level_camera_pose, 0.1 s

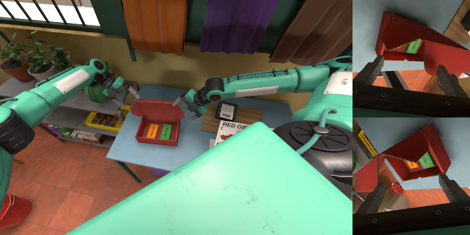R 32 542 426, -55 83 13, 70 54 -47, 98. L -238 539 492, 56 82 -13, 83 -55 9, 98. Base. Head -30 54. Camera 790, 0 81 58, 100 0 0
R508635356445583513570554453098 L441635373556582487583445509098 B500500500 E500500

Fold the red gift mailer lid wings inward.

R506634360448584513567550446109 L444633375553584487584449517109
